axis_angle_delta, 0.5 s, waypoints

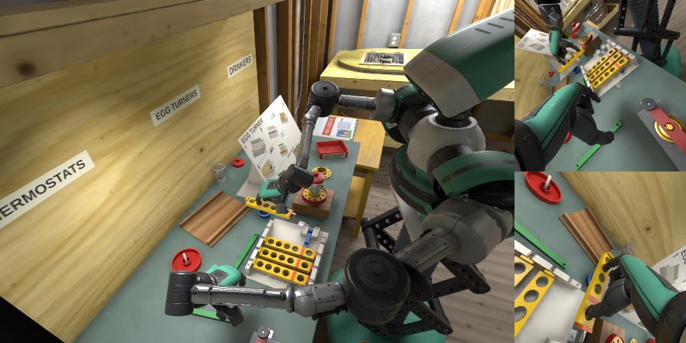R 484 3 108, -7 -23 -97, 95 -31 1, 52, tips 15 1 125, 15 92 125, 6 44 64, -10 41 57, -22 41 52. L 546 340 114, 0 1 -100, 34 94 1, 46, tips 15 -5 124, 15 -88 125, 6 -44 74, -10 -40 66, -22 -39 59. Base. Camera 397 648 754, 16 -79 -60, -99 -15 -7

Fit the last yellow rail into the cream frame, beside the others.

right position: -8.5 5.8 -1.6; rotation: 0.01 0.22 0.98 2.8; gripper: 3.7; thumb: 0.0 0.8 0.1; index: 0.0 -0.8 0.1; middle: 0.0 0.0 0.0; ring: 0.0 0.0 0.0; little: 0.1 -0.1 0.1
left position: 0.0 0.0 0.0; gripper: 4.6; thumb: 0.0 0.0 0.0; index: 0.0 0.0 0.0; middle: 0.0 0.0 -0.1; ring: 0.0 0.0 -0.1; little: 0.1 0.0 -0.1
base: 0.0 0.0 0.0
